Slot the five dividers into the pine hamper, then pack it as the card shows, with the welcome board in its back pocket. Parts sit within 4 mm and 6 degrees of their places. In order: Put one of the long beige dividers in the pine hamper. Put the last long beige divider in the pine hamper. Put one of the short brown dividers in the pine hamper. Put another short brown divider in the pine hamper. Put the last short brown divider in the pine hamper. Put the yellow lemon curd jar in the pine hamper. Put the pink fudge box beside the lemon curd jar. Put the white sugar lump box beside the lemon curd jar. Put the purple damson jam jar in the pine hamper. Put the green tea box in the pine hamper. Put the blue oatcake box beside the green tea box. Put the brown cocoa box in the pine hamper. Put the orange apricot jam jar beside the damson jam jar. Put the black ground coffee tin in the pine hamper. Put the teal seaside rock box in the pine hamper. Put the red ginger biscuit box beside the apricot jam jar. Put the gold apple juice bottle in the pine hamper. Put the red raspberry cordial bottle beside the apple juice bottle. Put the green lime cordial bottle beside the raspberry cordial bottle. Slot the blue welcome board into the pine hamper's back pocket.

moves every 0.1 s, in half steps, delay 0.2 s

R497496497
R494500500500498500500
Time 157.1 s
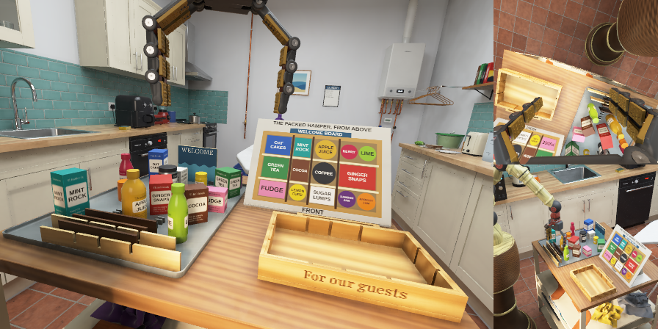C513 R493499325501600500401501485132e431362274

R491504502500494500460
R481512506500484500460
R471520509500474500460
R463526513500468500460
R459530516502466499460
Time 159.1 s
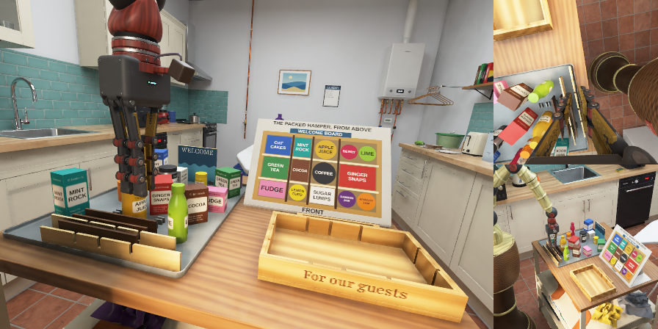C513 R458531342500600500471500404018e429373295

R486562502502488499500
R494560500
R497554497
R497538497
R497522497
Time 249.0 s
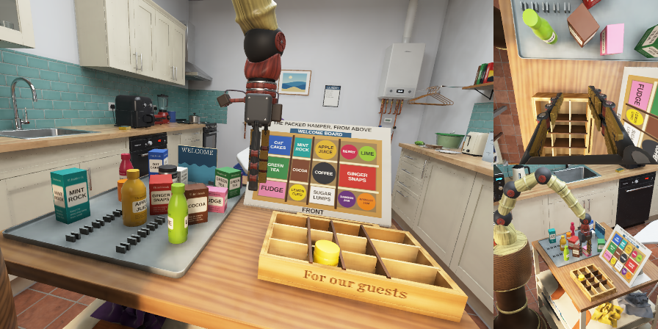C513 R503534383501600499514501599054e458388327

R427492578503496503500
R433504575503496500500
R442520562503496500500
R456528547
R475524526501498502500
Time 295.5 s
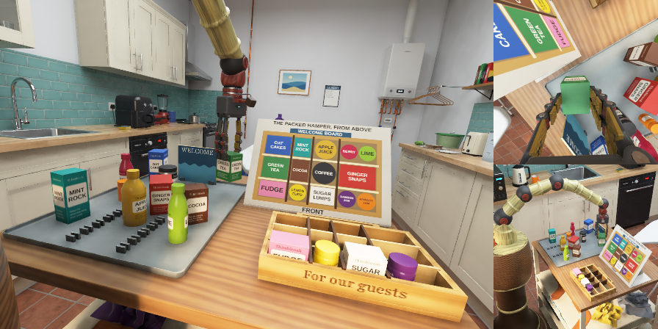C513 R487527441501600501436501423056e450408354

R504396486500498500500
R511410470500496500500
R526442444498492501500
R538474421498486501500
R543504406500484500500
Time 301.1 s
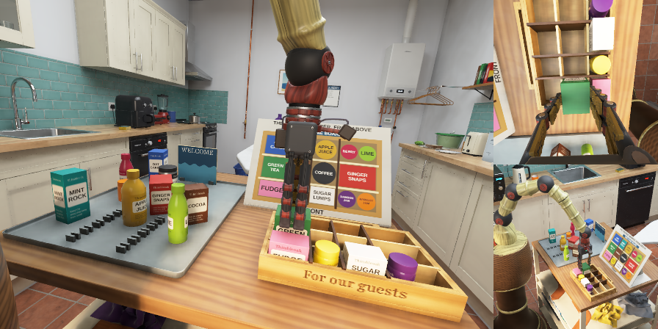C513 R527546361501600499478499402062e475396319

hold
hold
R499498498
hold
hold
R496496498
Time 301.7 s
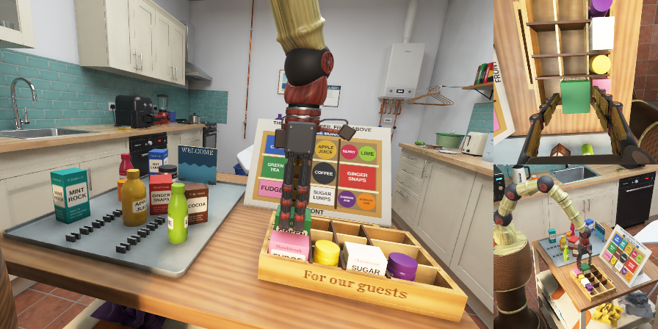C513 R527546361501600499478499402071e475396319

hold
hold
R499488498
R497478500
R493460504500502500500
R485446510500504500500
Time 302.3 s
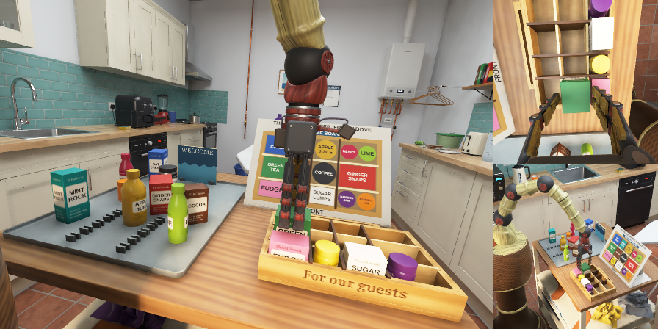C513 R527545361501600499478499402071e475395318

R466446528500510500500
R448460547500516500503
R434474564500522500500
R427484572500524500500
R424488575501524502500
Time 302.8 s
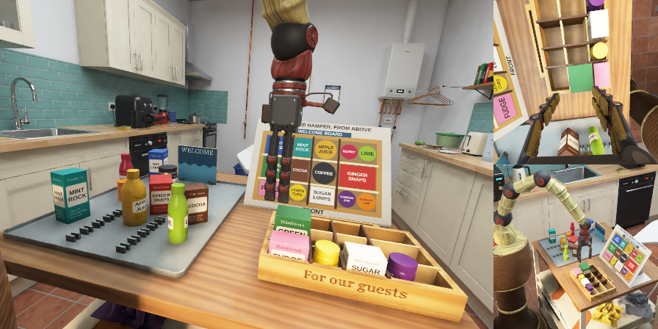C513 R516534370502600499467499406071e466388320

R423488573501526502500
R422486571501526502500
R420486573501526502500
R421488574503526500500
R423490576503524500500
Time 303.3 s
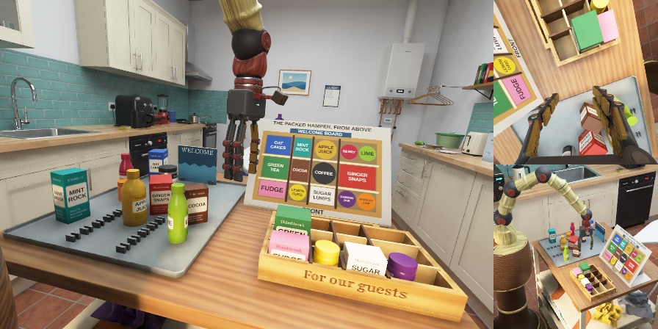C513 R496532390501600499446499416074e455388329

R421490574501524502500
R423488576501526502500
R424488575501526502500
R423488573501524502500
R423488573503524500500
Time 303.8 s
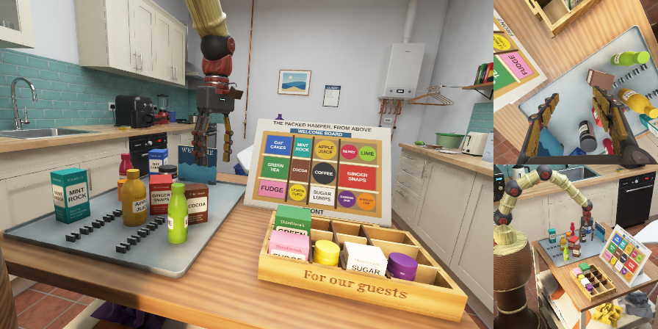C513 R475529411501600499427500432074e444391339

R423488573503526500500
R424488575501526502500
R424488575501526502500
R424488575503524500500
R424490572503524500500
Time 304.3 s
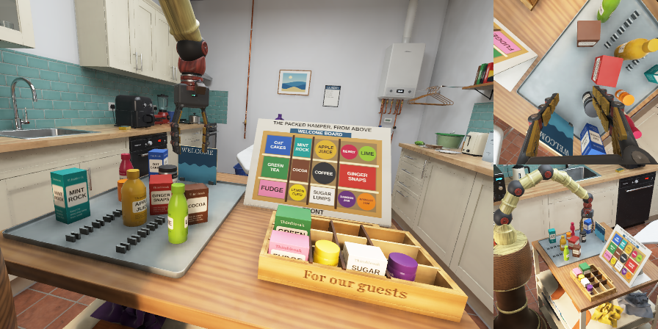C513 R454527431501600499413500451074e434396349

R426488573503526500500
R426488573501526502500
R426488573501524502500
R427492572501524502500
R429500571503524500500
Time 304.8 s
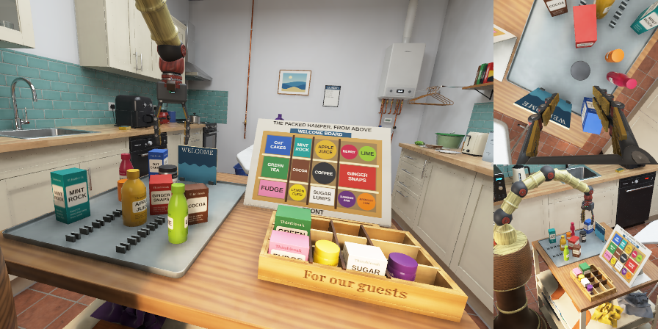C513 R434525451501600500404501472074e424405359

R433510567503524500500
R445522552503518500500
R463530537503514500500
R481524518
R494510505
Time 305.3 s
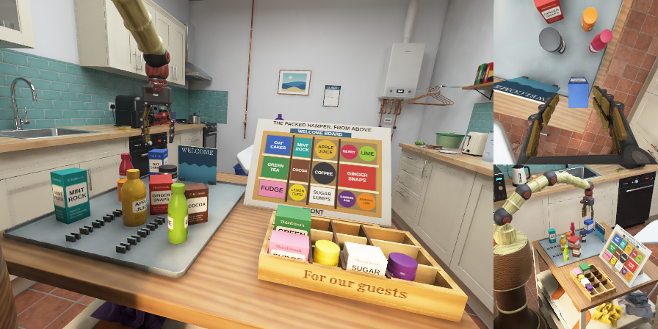C513 R417529467501600500400501491074e415420369

R500500497
R502496496501500502500
hold
hold
hold
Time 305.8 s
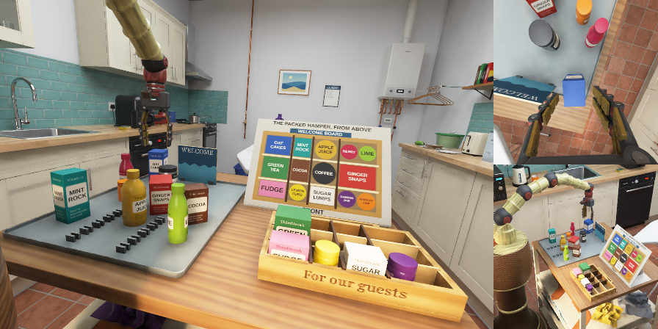C513 R416531469501600500400501492074e415422370

hold
hold
R506496495
R506496495
hold
hold
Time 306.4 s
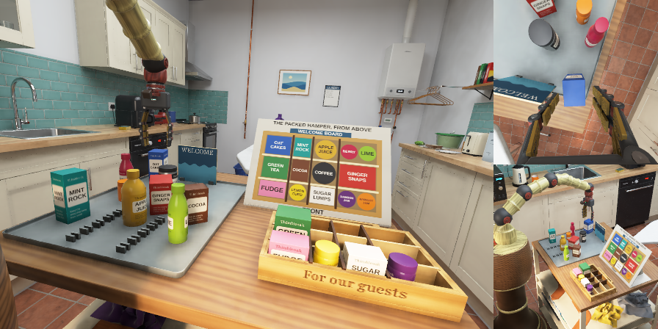C513 R417531469501600500400501492074e415422370

R502500499
R502504499
R503516497
R504524499
R503530497
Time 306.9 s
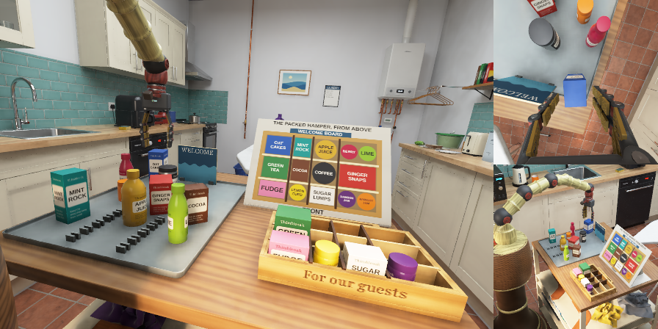C513 R417533469501600500400501492074e415423371

R502526499501500502473
R500516497
R502506496
hold
hold
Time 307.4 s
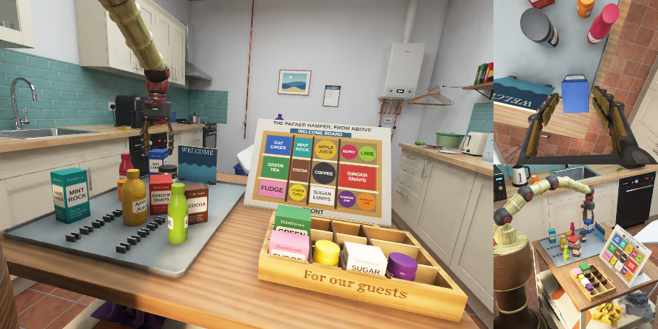C513 R417539469500600501400500492073e416427372

hold
hold
hold
hold
hold
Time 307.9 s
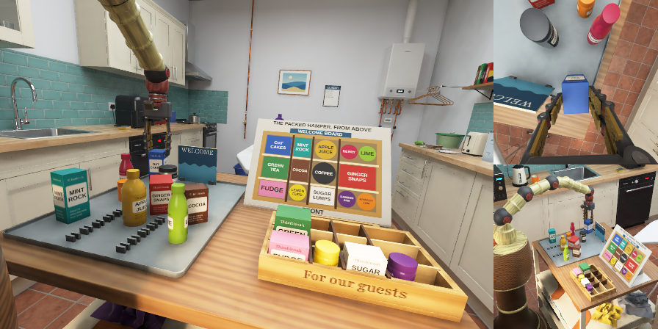C513 R417540469500600501400500492053e416427372

hold
R502490496
R502478496
R500452497
R502424496
R505402493502498499500
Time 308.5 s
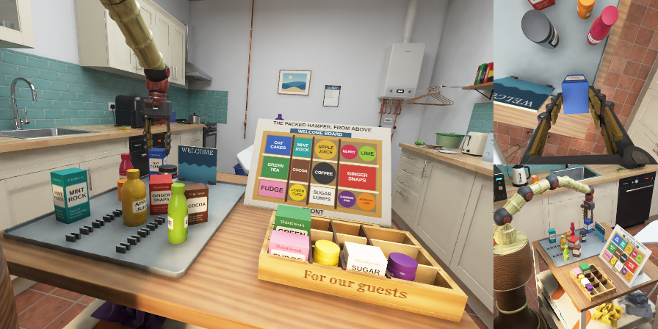C513 R417536469500600501400500492052e416425371

R511394488500496500500
R520394480500494500500
R534400472498490501500
R546412461497486500500
R555426454499482498500
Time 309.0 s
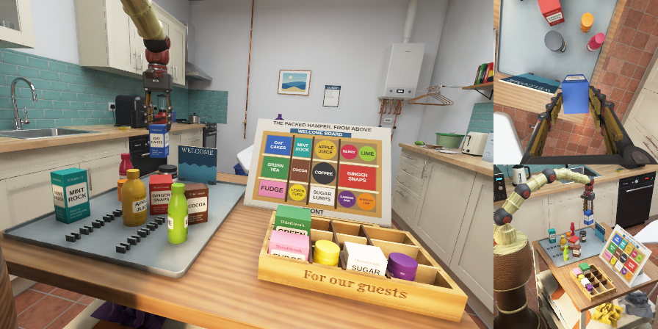C513 R421510466500600502401500487052e418408364

R566452442499480498500
R575472434498476501500
R582490430498474501500
R585498431499472498500
R584502429499472498500
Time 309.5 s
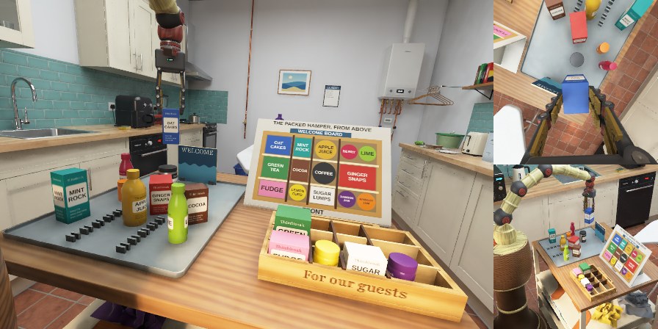C513 R439500451500600501405500468052e426394352

R583500427499474498500
R584500426499474498500
R586500428499472498500
R584500429500472500500
R584500429498474501500
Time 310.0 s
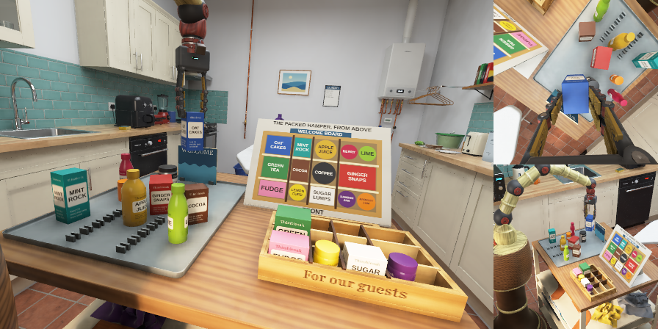C513 R461502433501600501417501445052e435386341

R584500429499474498500
R584502429499474498500
R583502427499472498500
R583500427499472498500
R583500427499474498500
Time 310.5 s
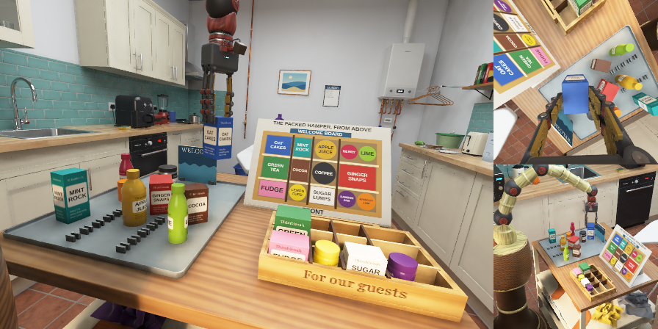C513 R484503414500600501433501426052e444382331

R582500430499474498500
R582502430499472498500
R581500432499472498500
R580500430500474500500
R580502430499474498500
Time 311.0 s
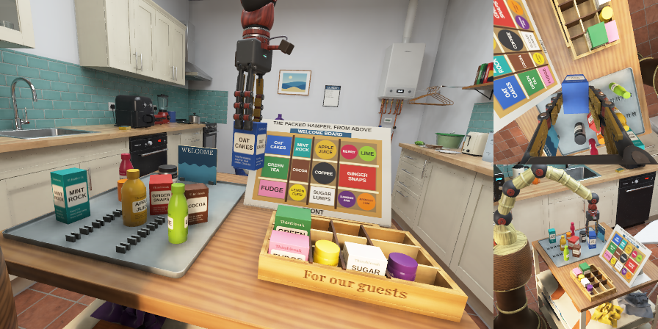C513 R507505396500600501454501411052e454380323

R578510431499474498500
R574518435500476497500
R560526447500480497500
R543528461499484498500
R520522478
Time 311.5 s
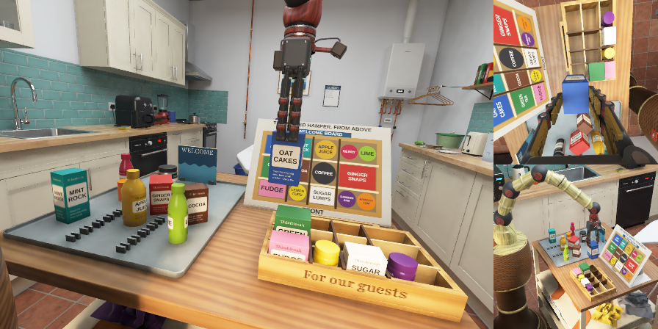C513 R528509379501600501476501403052e464383317

R507510489
R497500497
R496496498502498499500
Re513498512
R499496498500500500500
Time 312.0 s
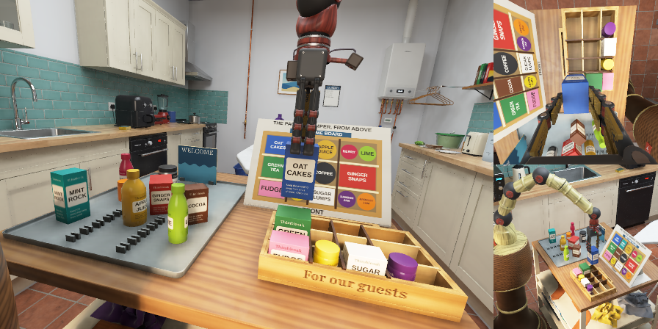C513 R531513376501600500480501402052e467384317

hold
hold
hold
hold
R495494497
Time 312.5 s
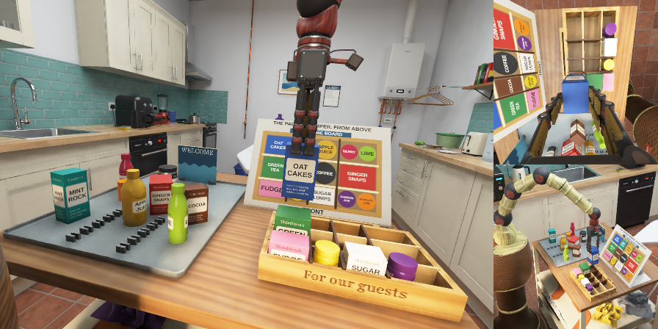C513 R531513376501600500480500402052e467384317

R493494498
R492494499
hold
hold
hold
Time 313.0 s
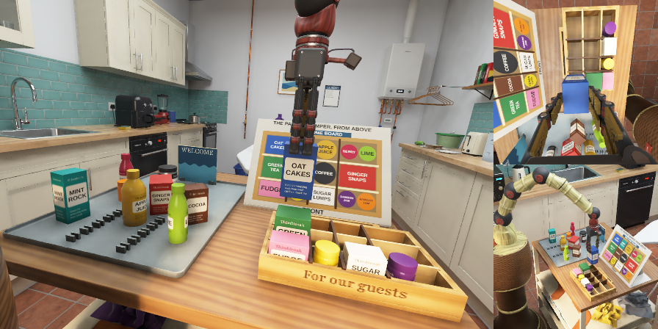C513 R530513376501600500480500402052e467384317

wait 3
R497500497
R497508497
R497526497498502501500
R497542497
R496552498
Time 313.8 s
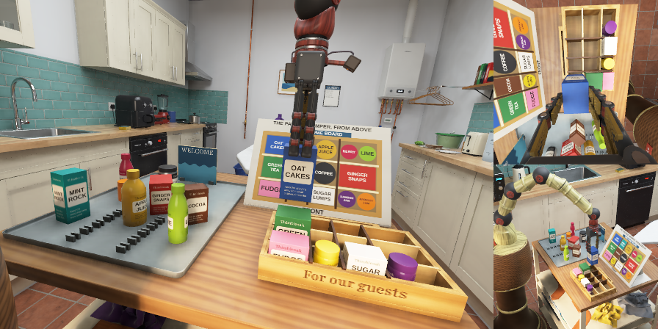C513 R530516376501600500479500402052e468385318

R497552500
R496542498
R497528497
R497514497
R497506497
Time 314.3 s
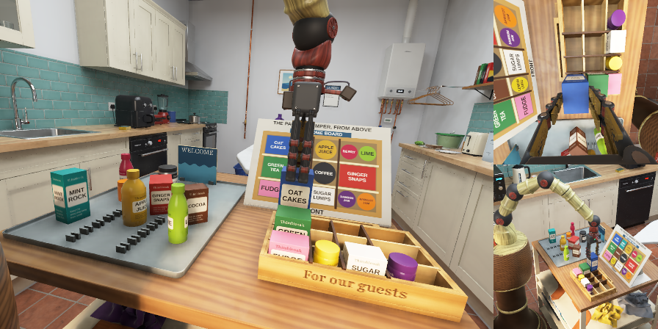C513 R530529376500600500479500402052e472391322

hold
hold
hold
R496496498
hold
hold
R499496498
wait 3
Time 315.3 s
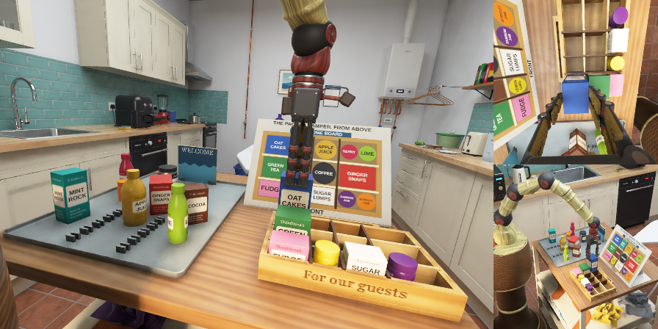C513 R530531376500600500479500402052e473393322

R496502498
R496512498
R496526498
R497534500503500500514
R496528498
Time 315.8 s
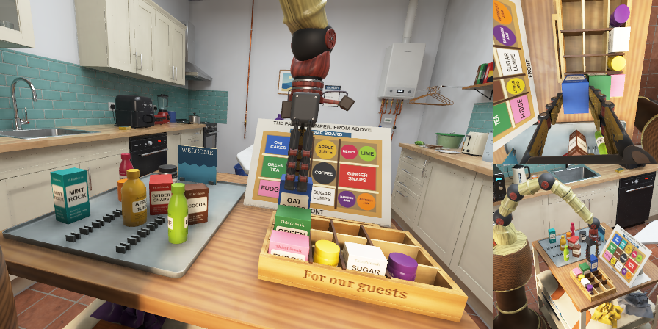C513 R530534376500600499479500402052e473394323

R497512497
R497500497
R496498498
hold
hold
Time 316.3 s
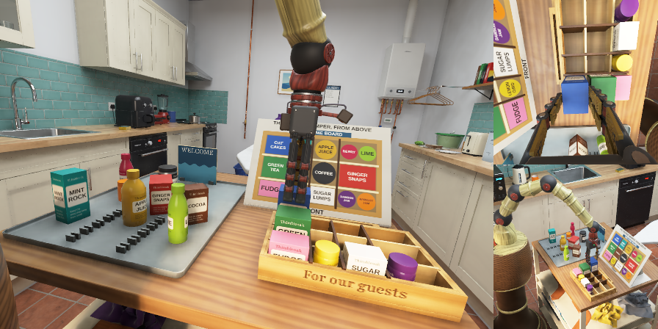C513 R530539376500600501479501402062e475397324

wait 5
R499496498
hold
hold
hold
R497486497
R496474498
R490456501500502500500
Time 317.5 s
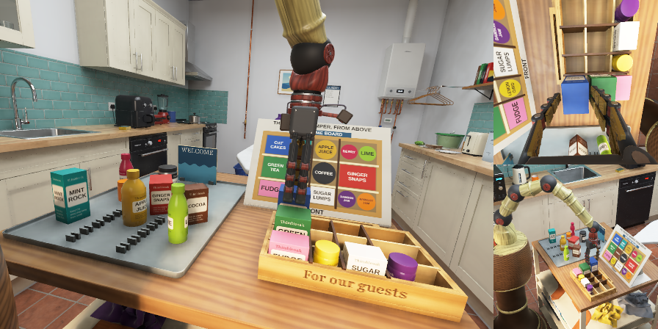C513 R530539376500600501479501402067e475396324

R476446502500508500511
R450454509499518498500
R426470515499528498500
R409488519500534500500
R403496522500538500500
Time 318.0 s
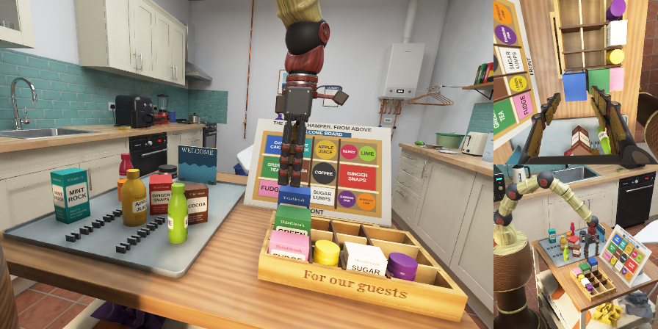C513 R523529378501600500470501405067e466388322

R399502520498538501500
R399502520501538502500
R401502519501538502500
R399504517501540502500
R400508521501538502500
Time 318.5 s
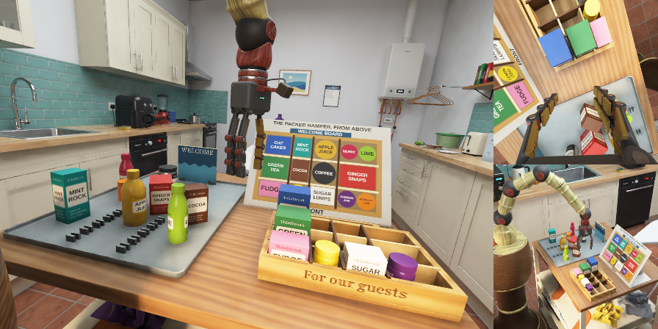C513 R497529384501600500439501421078e453383325

R403516519498536501500
R419528516498532501500
R438534513501524502500
R464526507501514502500
R484514500
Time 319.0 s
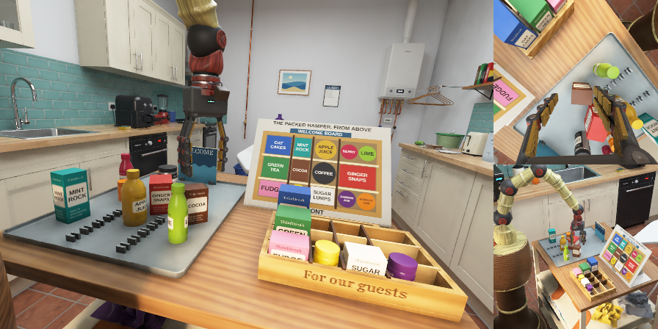C513 R473534389502600500417501445078e443384330

hold
R500498497501500502500
hold
hold
hold
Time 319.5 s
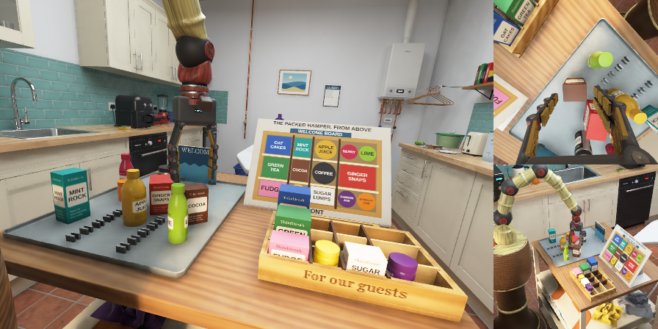C513 R470538389501600500414501448078e443385331

hold
R502498499
hold
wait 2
R500500497
R502506499
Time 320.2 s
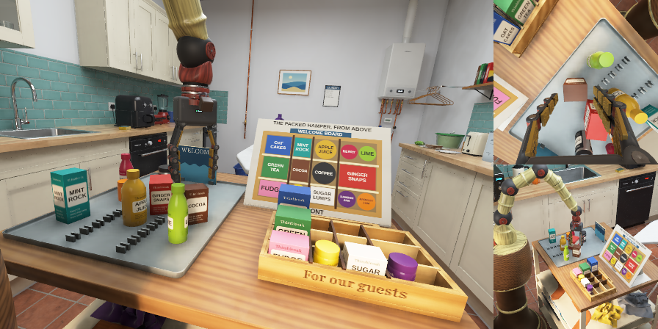C513 R470538390501600500414501448078e443386331

R502518499
R500528497501502502500
R500530497
R500524500502500499473
R499516498
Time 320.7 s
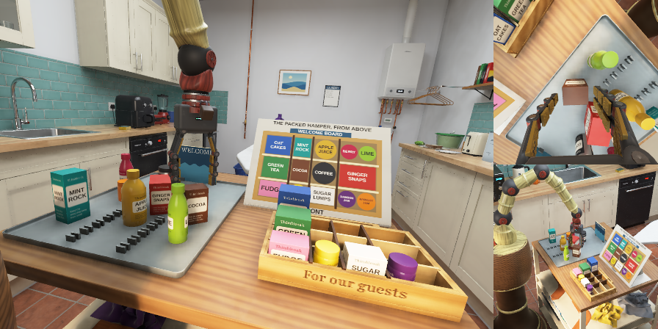C513 R470544390500600500414500449078e445389334

R496508495
hold
R500498497
hold
hold
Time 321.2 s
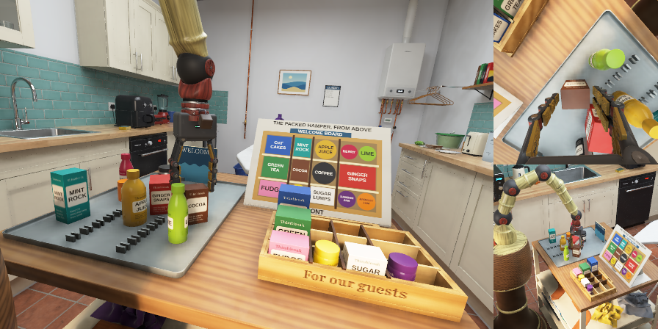C513 R470546390501600501414501449067e445391335

hold
hold
hold
R499488498
R499476498
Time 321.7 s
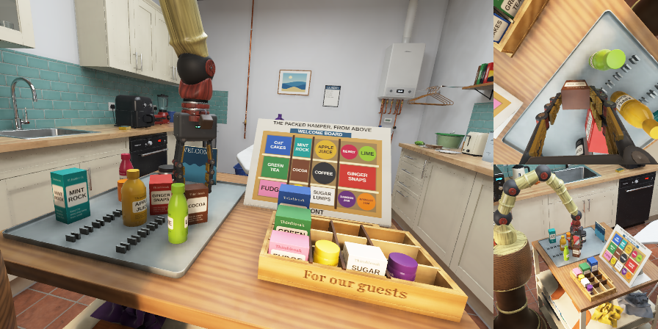C513 R470546390501600501414501449056e445391335

R502452499
R508430494500498500500
R524416488500492500500
R542418478498486501500
R565430469498480501500
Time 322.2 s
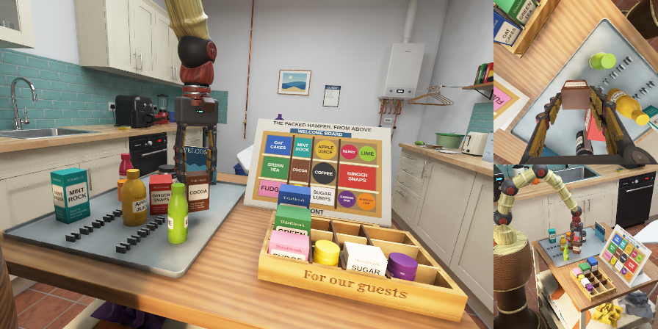C513 R472533389501600501415502447056e443383328

R583442462500474500500
R591450459500470500500
R593452458499470498500
R593452455499470498500
R592452454499470498500
